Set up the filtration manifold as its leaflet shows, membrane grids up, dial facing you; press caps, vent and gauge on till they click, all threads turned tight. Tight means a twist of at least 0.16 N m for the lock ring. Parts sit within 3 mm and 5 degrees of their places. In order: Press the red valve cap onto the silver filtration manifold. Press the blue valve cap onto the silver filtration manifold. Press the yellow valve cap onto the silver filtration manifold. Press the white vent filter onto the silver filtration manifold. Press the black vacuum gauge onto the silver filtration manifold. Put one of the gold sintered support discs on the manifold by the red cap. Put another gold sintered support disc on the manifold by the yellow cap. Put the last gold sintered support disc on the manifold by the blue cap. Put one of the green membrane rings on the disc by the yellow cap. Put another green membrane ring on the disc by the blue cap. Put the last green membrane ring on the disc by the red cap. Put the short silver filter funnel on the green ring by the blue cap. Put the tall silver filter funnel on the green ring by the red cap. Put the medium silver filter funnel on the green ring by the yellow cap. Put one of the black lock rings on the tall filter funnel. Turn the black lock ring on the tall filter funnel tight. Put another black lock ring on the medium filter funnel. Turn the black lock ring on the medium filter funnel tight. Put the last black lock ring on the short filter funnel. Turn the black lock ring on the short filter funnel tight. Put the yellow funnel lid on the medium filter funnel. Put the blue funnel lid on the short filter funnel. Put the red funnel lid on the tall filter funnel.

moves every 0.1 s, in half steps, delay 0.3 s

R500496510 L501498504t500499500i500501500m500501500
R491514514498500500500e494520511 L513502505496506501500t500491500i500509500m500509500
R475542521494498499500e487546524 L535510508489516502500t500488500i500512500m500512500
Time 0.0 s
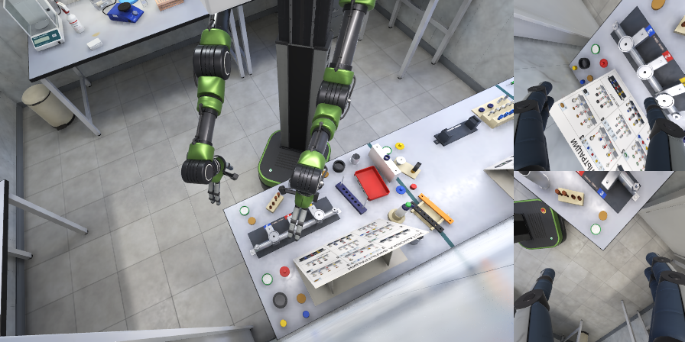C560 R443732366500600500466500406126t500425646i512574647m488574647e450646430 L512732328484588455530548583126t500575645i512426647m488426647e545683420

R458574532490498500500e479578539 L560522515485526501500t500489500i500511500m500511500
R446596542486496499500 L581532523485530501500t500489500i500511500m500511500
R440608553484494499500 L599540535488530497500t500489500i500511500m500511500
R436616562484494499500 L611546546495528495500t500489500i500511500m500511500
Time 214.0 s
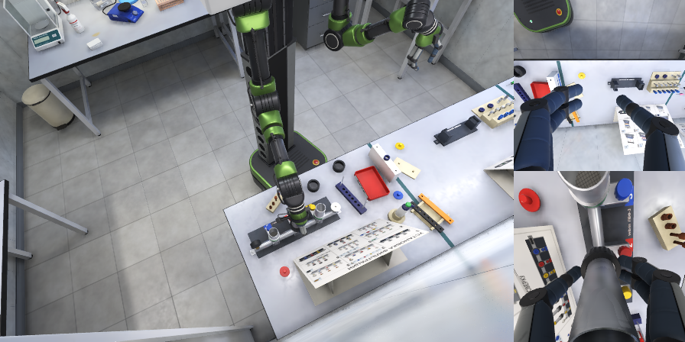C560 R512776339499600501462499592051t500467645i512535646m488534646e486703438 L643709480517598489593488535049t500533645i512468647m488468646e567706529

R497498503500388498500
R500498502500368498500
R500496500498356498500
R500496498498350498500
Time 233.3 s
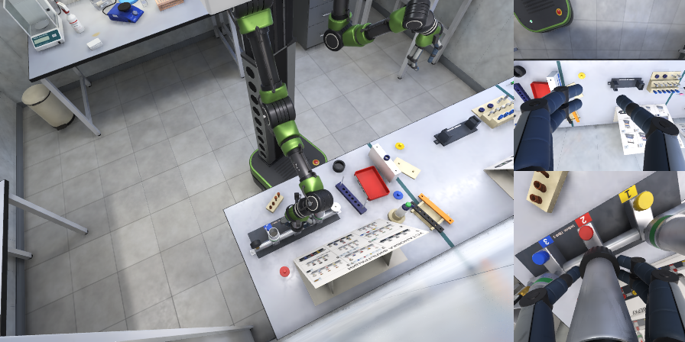C560 R512777339501600499600499497048t500466645i512532646m488531646e498693417 L643709480517598489593488535049t500533645i512468647m488468646e567706530

R502498502502646500500
R502498502502646500500
R502496502500648500500
R502496502500648498500
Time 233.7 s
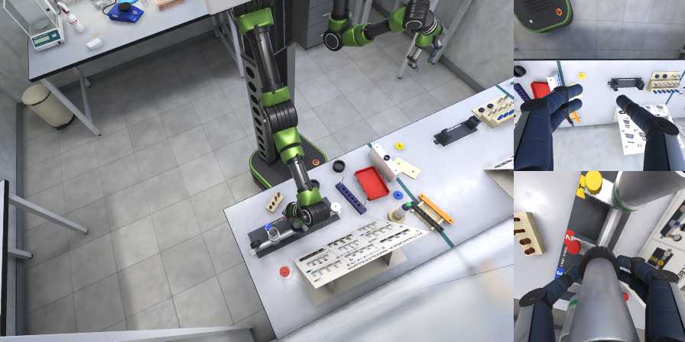C560 R511777339501600498572498431048t500466645i512532646m488531646e499685404 L643709480517598489593488535049t500533645i512468647m488468646e567706530

R502498502500648498500
R503498503500646498500
R504498501500646498500
R504498501498646498500
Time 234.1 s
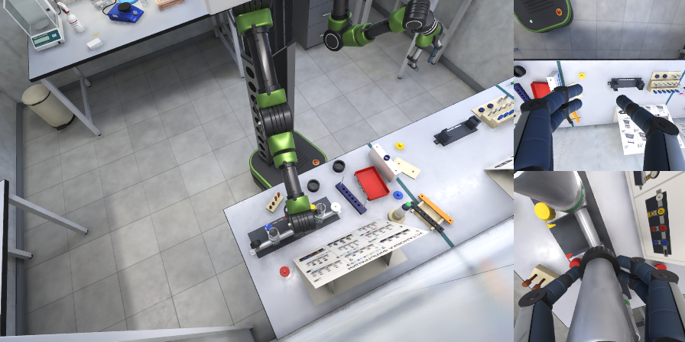C560 R511777340499600498503498400048t500466645i512532646m488531646e496681398 L643709480517598489593488535049t500533645i512468647m488468646e567706530

R504498501498646498500
R504496499498648498500
R504496499498642498500
R502496498498620498500
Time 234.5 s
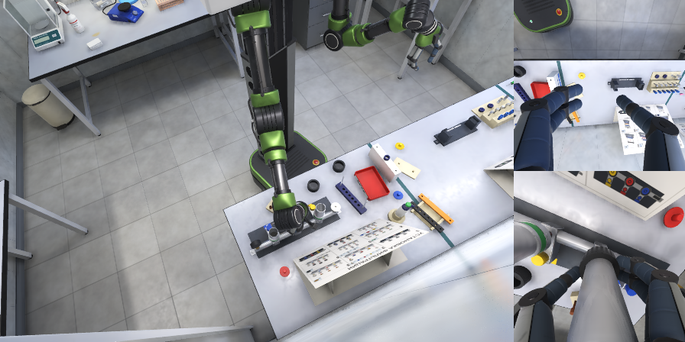C560 R511777340498600499432498426048t500466645i512532646m488531646e489688405 L643709480517598489593488535049t500533645i512468647m488468646e567706530

R502496498497592497500
R502496498497570497500
R502496498497558497500
R502496498498554500500
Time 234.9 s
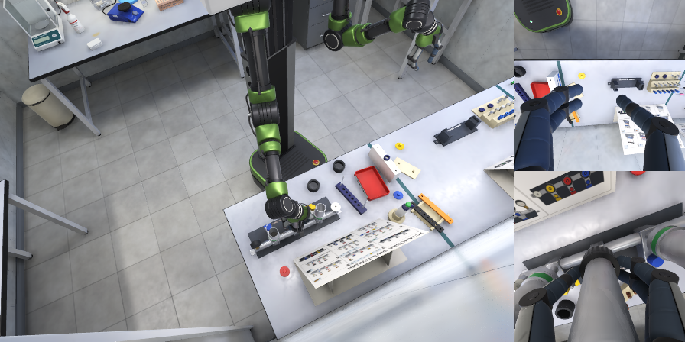C560 R512777340498600501401498489048t500467645i512532646m488531646e486696419 L643709480517598489593488535049t500533645i512468647m488468646e567706529

R500496498498552500500
R500496498498552500500
R500496498498552500500
R500496500498552500500
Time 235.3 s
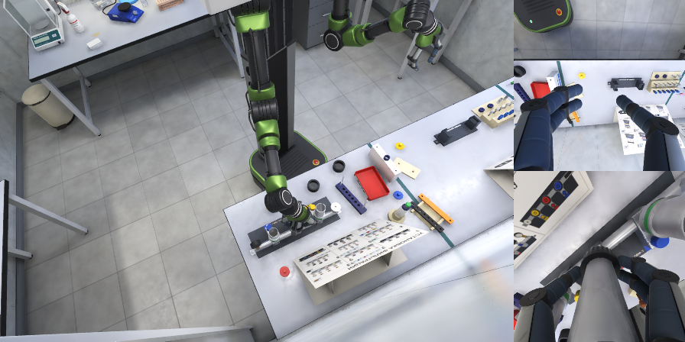C560 R512777340499600501402499521048t500467645i512533646m488532646e485699426 L643709480517598489593488535049t500533645i512468647m488468646e567706529

R500496500498552500500
R500496500498542500500
R500498500498534500500
R502498502500524500500
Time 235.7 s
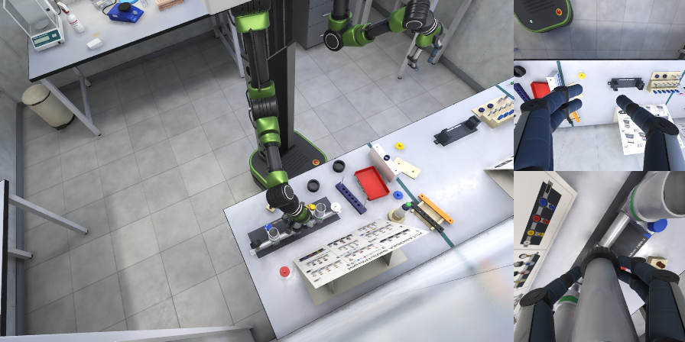C560 R512777340499600501412499547048t500468645i512533646m488532646e485701430 L643709480517598489593488535049t500533645i512468647m488468646e567706529

R499498504500494500500m500486497
hold
hold
R501498504
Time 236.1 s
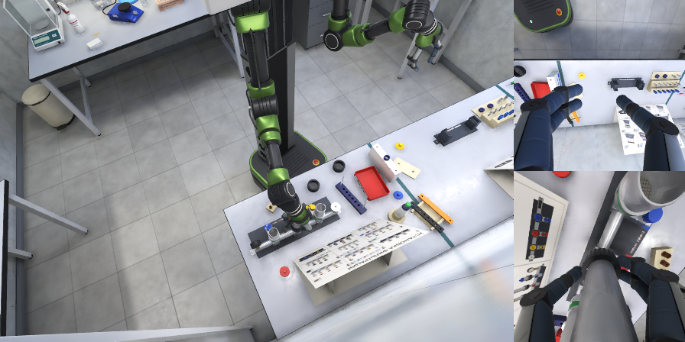C560 R512777339500600501421499561048t500468645i512532646m488534647e485702433 L643709480517598489593488535049t500533645i512468647m488468646e567706530

hold
R501498504500506500500t500517496i500486497m500483496
R501498504500518500500t500518496i500485497m500482496
R501498504500530500500t500519495m500481496
R501498504500534500500
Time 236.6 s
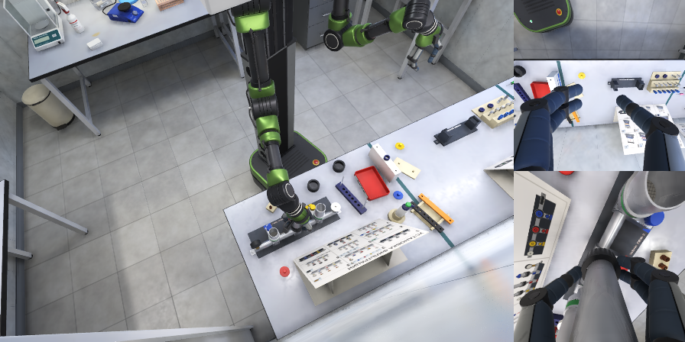C560 R512777339500600501417499556048t500468645i512532646m488534646e485702432 L643709480517598489593488535049t500533645i512468647m488468646e567706530

R501498504500532500500
hold
R505498507
hold
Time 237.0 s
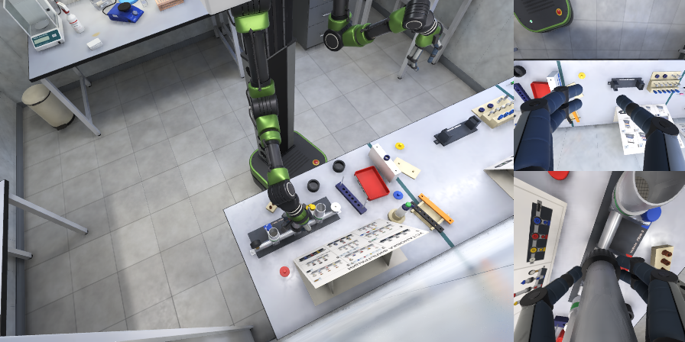C560 R511777339500600501424499565047t500468645i512531646m488534646e485702433 L643709480517598489593488535049t500533645i512468647m488468646e567706530

hold
hold
R501498504500500500500
hold
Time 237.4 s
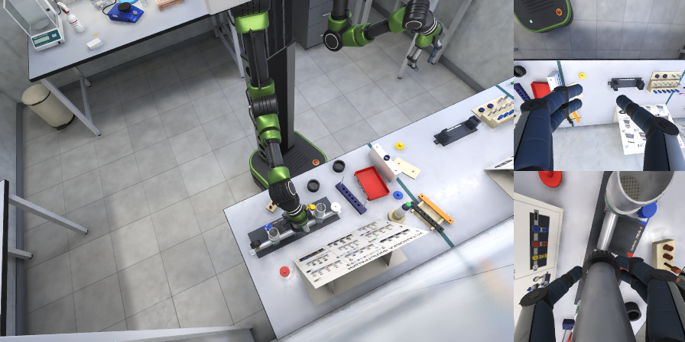C560 R511777338499600500429499570046t500469645i512530646m488534647e485702434 L643709480517598489593488535049t500533645i512468647m488468646e567706529

hold
hold
R502498502500500500500
hold
hold
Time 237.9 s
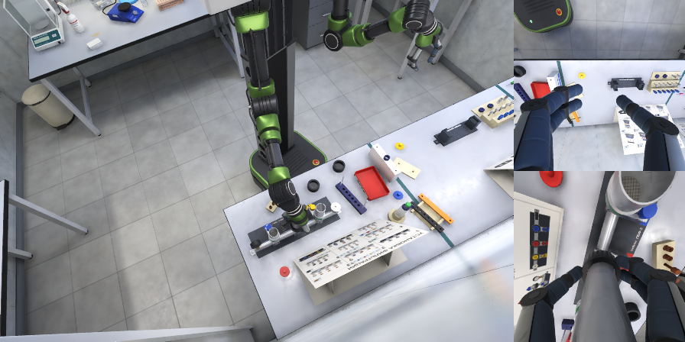C560 R511777338499600500428499570046t500469645i512530646m488534647e485702434 L643709480517598489593488535049t500533645i512468647m488468646e567706530

hold
hold
R500498502500500500500
hold
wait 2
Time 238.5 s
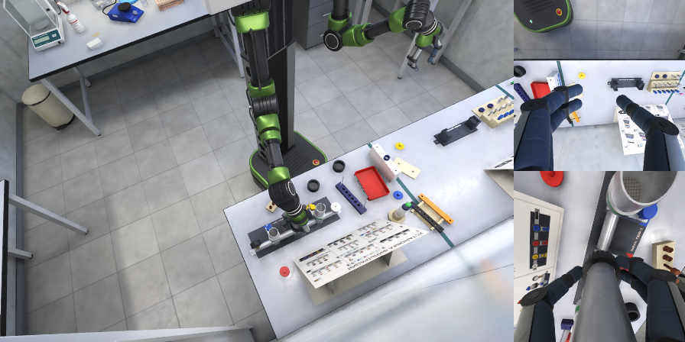C560 R511777338499600500428499569046t500469645i512530646m488534647e485702434 L643709480517598489593488535049t500533645i512468647m488468646e567706530

R503498507500506500500t500510498i500492498m500487498
R506498509500510500500t500502500i500499500m500498500
Rt500499500i500501500m500501500
Rt500498500i500502500m500502500
Rt500497500i500503500m500503500
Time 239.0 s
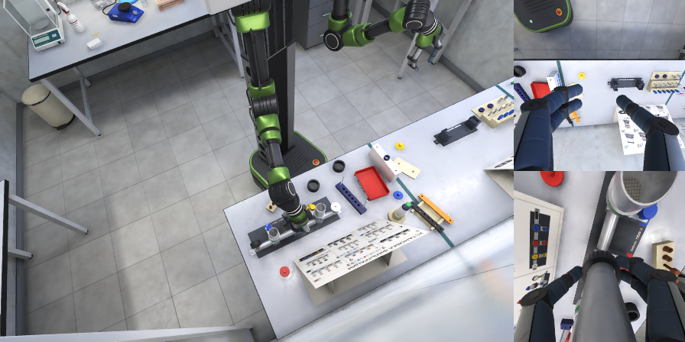C560 R511777338499600500428499569046t500469645i512530646m488534647e485702434 L643709480517598489593488535049t500533645i512468647m488468646e567706530

R503498507500504500500t500494500i500507500m500506500
Rt500491500i500508500
R500498502500498500500t500493501m500502500
R500498502500476500500i500503500
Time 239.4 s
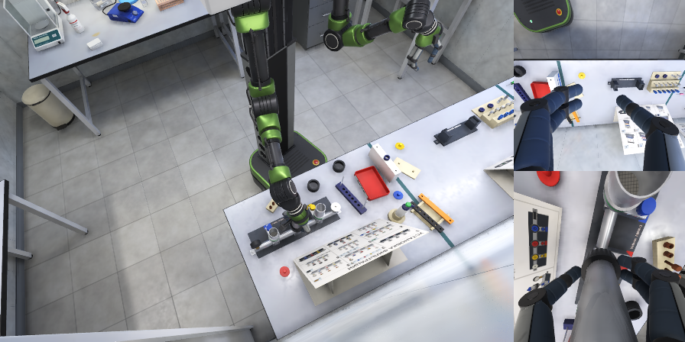C560 R512777339499600501430499572053t500466645i512534647m488537647e485702435 L643709480517598489593488535049t500533645i512468647m488468646e567706530

R500498502500448500500
R500498502502412500500
R500498502502384500500t500501500
R500498502500366498500
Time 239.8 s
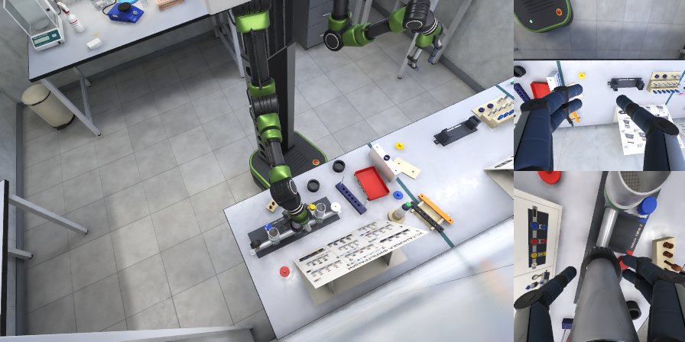C560 R512777339499600501427499568066t500458646i512541647m488541647e485702435 L643709480517598489593488535049t500533645i512468647m488468646e567706530

R500498502501358496500
R500498502501356496500
R500496500500354498500
R500496502502354498500
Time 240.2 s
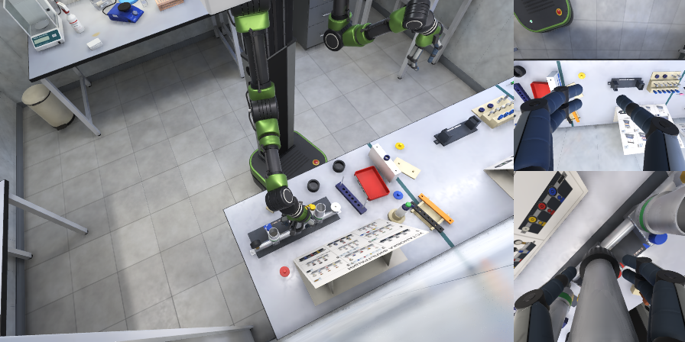C560 R512777340498600501401498516065t500458646i512541647m488541647e485700427 L643709480517598489593488535049t500533645i512468647m488468646e567706530

R500496502502354498500
R501494504502354498500
R501494504502354498500
R501494504502354500500
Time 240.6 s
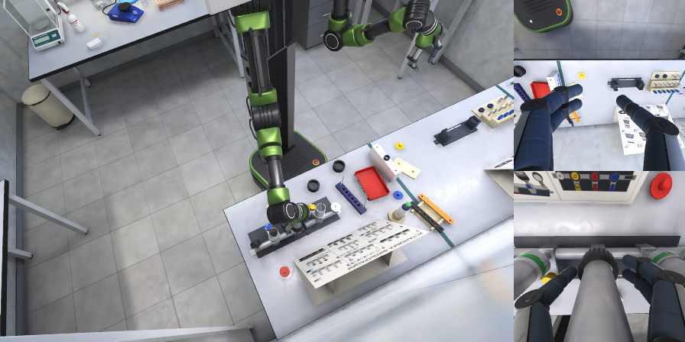C560 R511777339498600499419498442065t500458646i512541647m488541647e487693412 L643709480517598489593488535049t500533645i512468647m488468646e567706530

R499496504502354500500
R499496504502354500500
R499496504502354500500
R499496504502354500500
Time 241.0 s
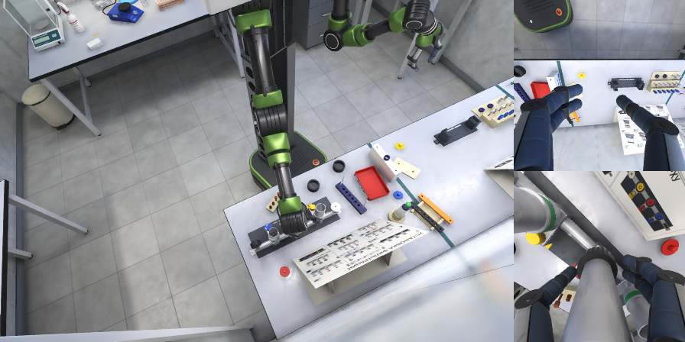C560 R511777339499600498483498401065t500458646i512541647m488541647e492683399 L643709480517598489593488535049t500533645i512468647m488468646e567706530

R499496504502354502500
R499496504502354502500
R499496504500354502500
R499496504500354502500
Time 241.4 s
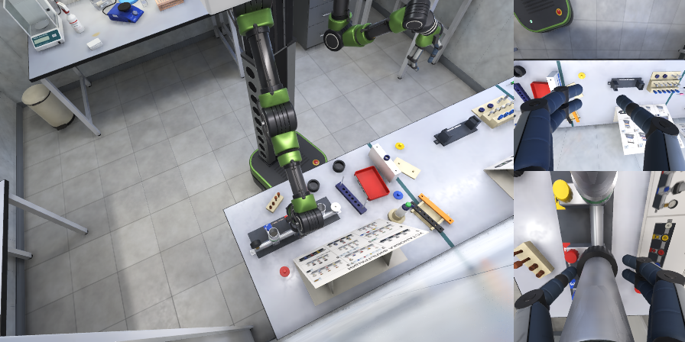C560 R511777339501600499557498418065t500458646i512541647m488541647e498680398 L643709480517598489593488535049t500533645i512468647m488468646e567706530

R499496504500354502500
R499496504500354502500
R499496504500362502500
R497498503500398502500
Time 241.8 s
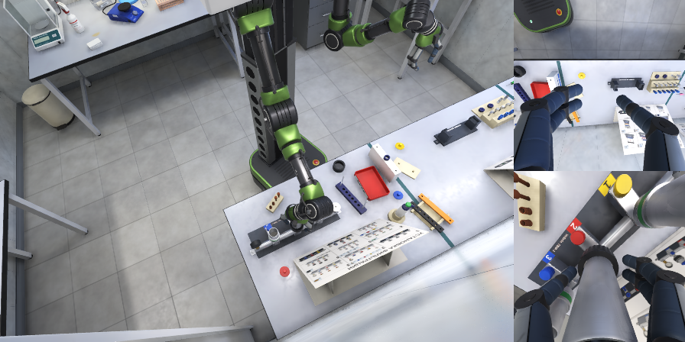C560 R512777339502600500598498482065t500458646i512541647m488541647e499689410 L643709480517598489593488535049t500533645i512468647m488468646e567706530

R495498503498440502500
hold
hold
R500498502
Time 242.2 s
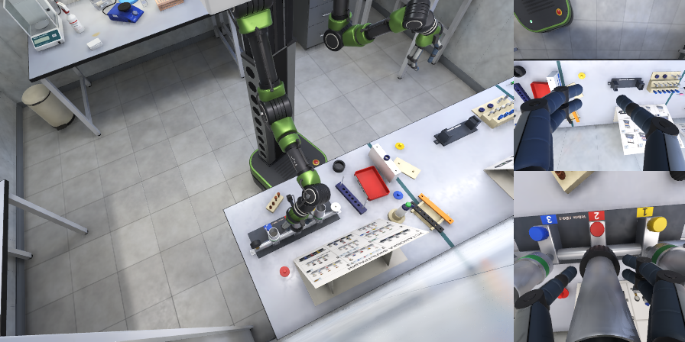C560 R512777339501600501588499548065t500458646i512541647m488541647e495697423 L643709480517598489593488535049t500533645i512468647m488468646e567706530

R500498502
R500494502500500500500t500496500i500504500m500504500
R500478502t500495500
R500454502m500504500
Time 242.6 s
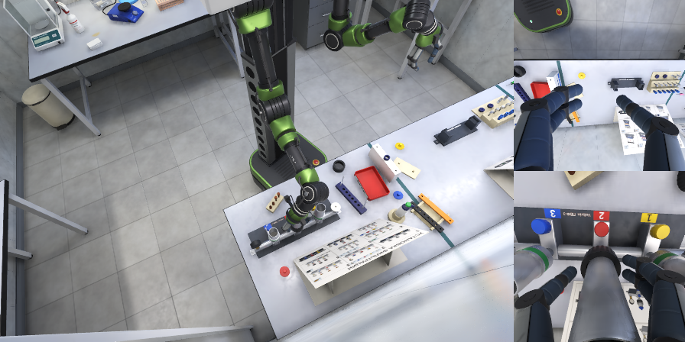C560 R512777339501600500585499553065t500458646i512541647m488541647e494698426 L643709480517598489593488535049t500533645i512468647m488468646e567706530

R500422502
R500396502
R500376502
R501368506500498500500
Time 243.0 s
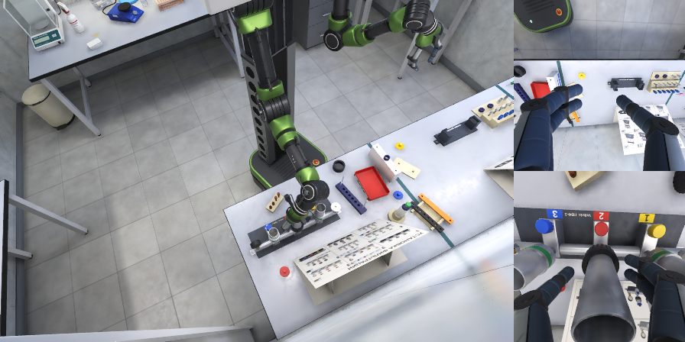C560 R512773339501600500584500553073t500454646i512544647m488544647e494699427 L643709480517598489593488535049t500533645i512468647m488468646e567706530

R506380520500492500500
R514402538502484500500
R526444569502476500500
R537484594502470500500
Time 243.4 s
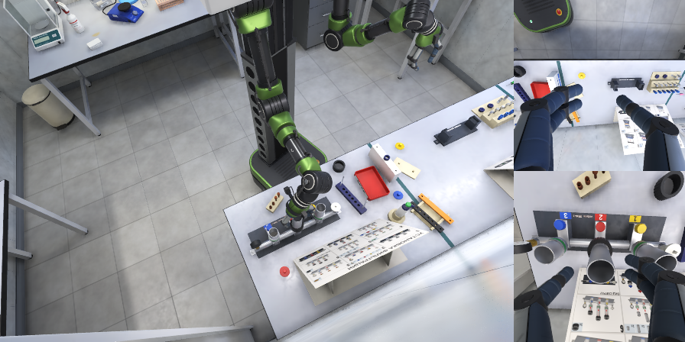C560 R512755339501600500584500554073t500454646i512544647m488544647e493700429 L643709480517598489593488535049t500533645i512468647m488468646e567706530

R544522612500466500500
R546548618500464500500
R546564620500464500500
R544574618500464500500
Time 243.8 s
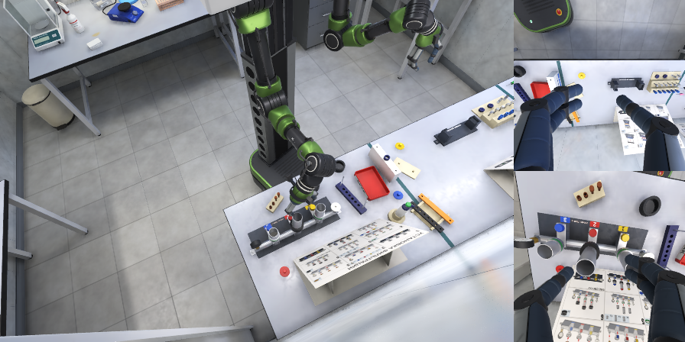C560 R516746349500600500577500564073t500454646i512544647m488544647e492702436 L643709480517598489593488535049t500533645i512468647m488468646e567706530

R543582614500464500500
R542588611500464500500
R541594607500464500500
R538598600500464498500
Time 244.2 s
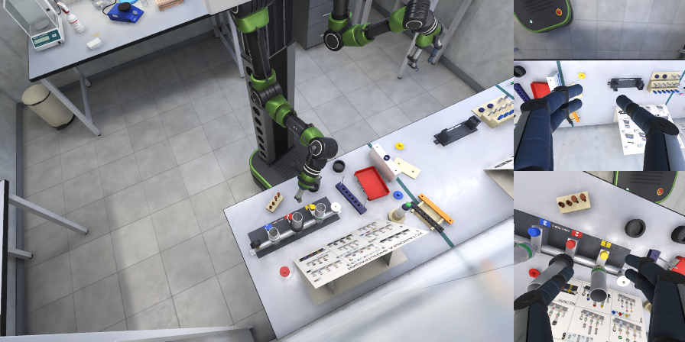C560 R523756367500600500563500577073t500454646i512544647m488544647e487705451 L643709480517598489593488535049t500533645i512468647m488468646e567706530

R534602589500464498500
R528604578502464498500
R520600559502464498500
R514588542500464498500
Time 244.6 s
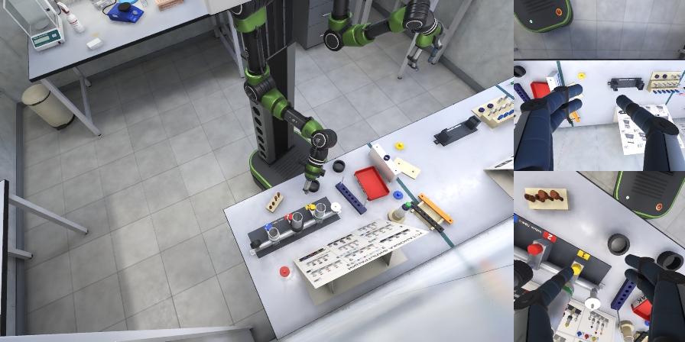C560 R530771383499600500547501588073t500454646i512544647m488544647e480706461 L643709480517598489593488535049t500533645i512468647m488468646e567706529

R507570524500470498500
R503550515500476500500
R500530508500486500500
R499514504500492500500
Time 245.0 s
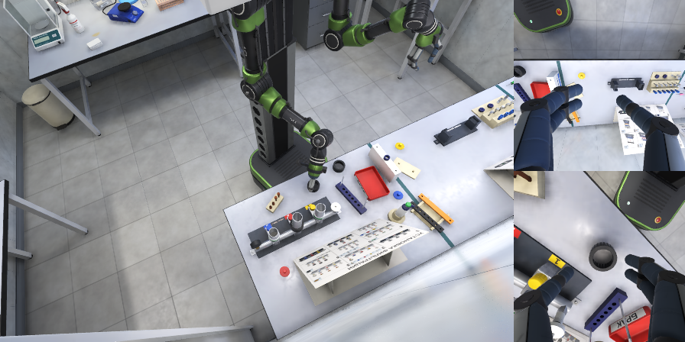C560 R533786392500600500529500596073t500454646i512544647m488544647e477706464 L643709480517598489593488535049t500533645i512468647m488468646e567706529

hold
hold
hold
hold
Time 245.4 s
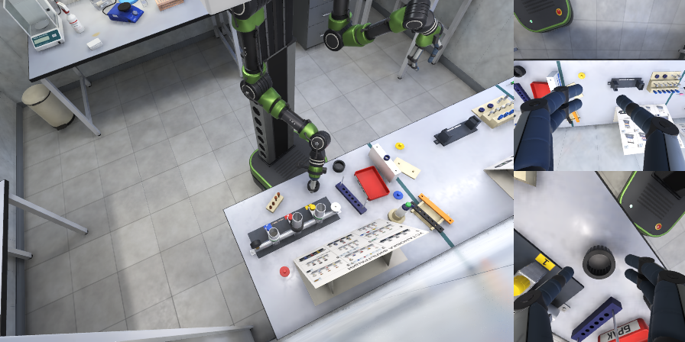C560 R534791393499600500521500598073t500454646i512544647m488544647e476706464 L643709480517598489593488535049t500533645i512468647m488468646e567706529

hold
R498500500
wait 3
R500514498t500504500i500496500m500496500
R503530497498500498500i500495500
R503536497t500504500m500495500
R500530498t500505500i500495500m500495500
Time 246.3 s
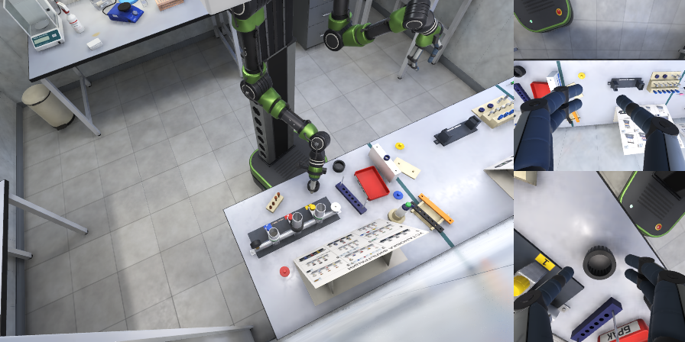C560 R534791393499600500521500598073t500454646i512544647m488544647e476706464 L643709480517598489593488535049t500533645i512468647m488468646e567706529

R500518498i500495500m500495500
Rt500505500i500495500m500495500
Rt500505500i500495500m500495500
Rt500505500i500495500m500495500
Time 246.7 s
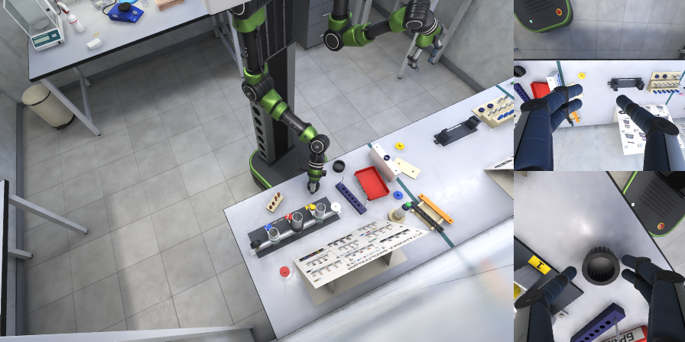C560 R534796392500600500521500598063t500459646i512539647m488539647e478706462 L643709480517598489593488535049t500533645i512468647m488468646e567706529

Rt500505500i500495500m500495500
Rt500505500i500495500m500494500
Rt500502500i500499500m500499500
Rt500506499i500496499m500496499
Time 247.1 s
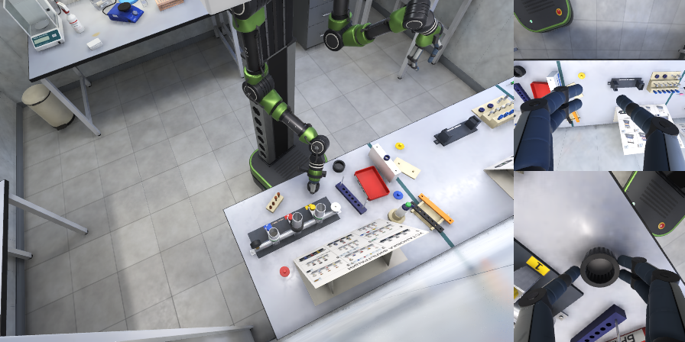C560 R534797392500600500521500598051t500465646i512533647m488533647e478706462 L643709480517598489593488535049t500533645i512468647m488468646e567706529

R498496502t500512497i500492498m500492498
R498482500t500515496i500489497m500489497
R495462495i500490498
R491438484500498500500i500489498m500488498
R484416470i500488498
R476404452500496500500
R468398438
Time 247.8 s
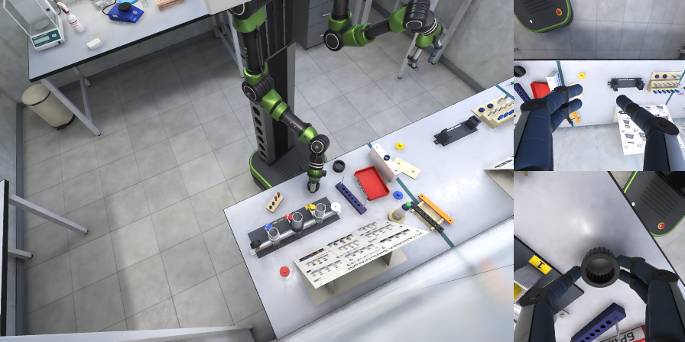C560 R534795392500600500521500598048t500467645i512532646m488533647e478706462 L643709480517598489593488535049t500533645i512468647m488468646e567706529

R464396429500496500500
R461398424500496500500
R461402426
R464410431500496502500
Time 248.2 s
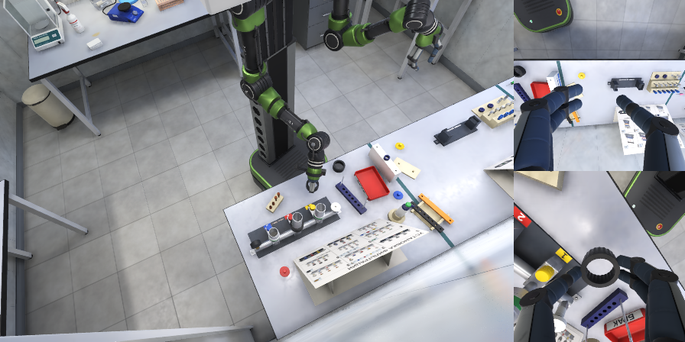C560 R531782386501600500519500598048t500467645i512532647m488532647e476706464 L643709480517598489593488535049t500533645i512468647m488468646e567706529

R468422440500496502500
R474434449
R479452463500496500500
R485464472
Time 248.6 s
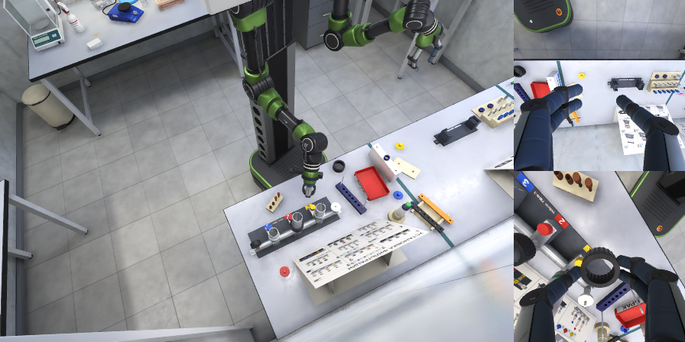C560 R526767374501600500518500598048t500467645i512532647m488532647e479706462 L643709480517598489593488535049t500533645i512468647m488468646e567706529

R491480486
R495488493
hold
hold
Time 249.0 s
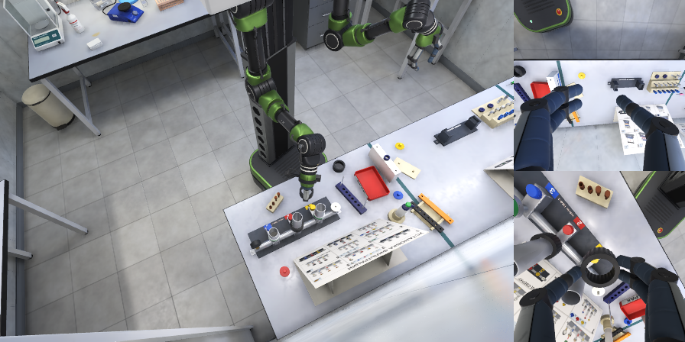C560 R522758367500600500516500599048t500467645i512532647m488532647e481706459 L643709480517598489593488535049t500533645i512468647m488468646e567706529

hold
B500501500
B503509501
B508524503
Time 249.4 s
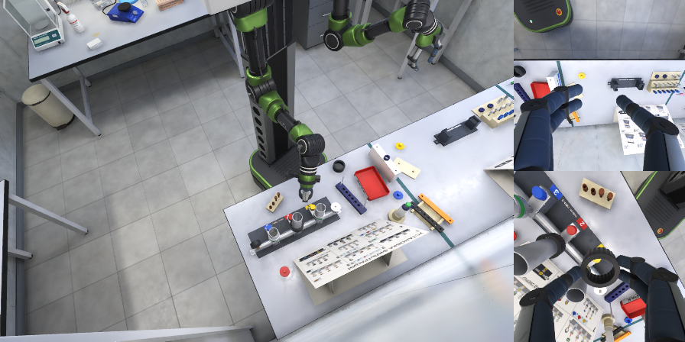C560 R522757366500600500515500599048t500467645i512532647m488532647e481706459 L643709480517598489593488535049t500533645i512468647m488468646e567706529

B512539505
B515548505
B515548505
B513540504
